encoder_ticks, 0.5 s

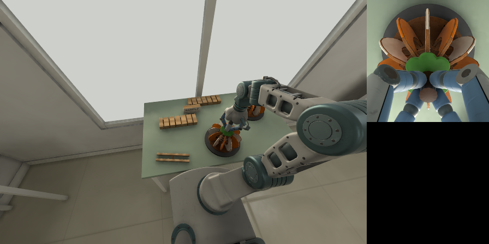R joints 82 -80 -7 129 0 58 -45, 349 -174 157, 1 0 -100, 73 68 1, 14, tips 0 -16 157, 17 0 157, 0 17 157, -16 0 157. Torso joints 581. Base. Camera 11 150 725, 59 -11 -80, -18 -98 0
2983,1137,1968,3511,2048,2709,1535,14,0,-16,157,17,0,157,0,17,157,-16,0,157,581,0,0,2048

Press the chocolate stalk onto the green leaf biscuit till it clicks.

2980,1141,1980,3522,2047,2691,1535,0,0,-1,149,-4,0,145,0,-6,144,8,0,143,580,0,0,2048
